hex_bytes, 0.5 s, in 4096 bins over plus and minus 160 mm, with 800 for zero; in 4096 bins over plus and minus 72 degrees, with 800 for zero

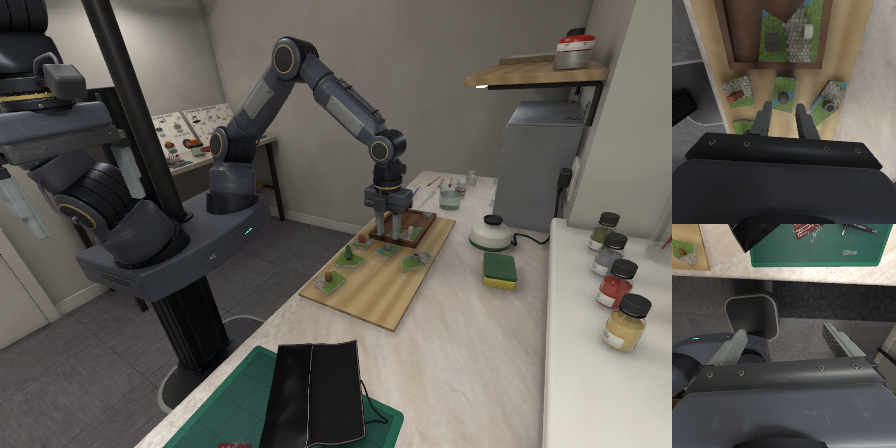R -330 135 358, 0 100 0, -42 0 -91, 110. L 102 398 688, 0 100 0, 80 0 -60, 34. Base. Camera 1253, -4 47 88, 100 9 0

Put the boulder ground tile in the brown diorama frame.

8017FC7FF8008008000007F77FE9CA800800800B15800800800
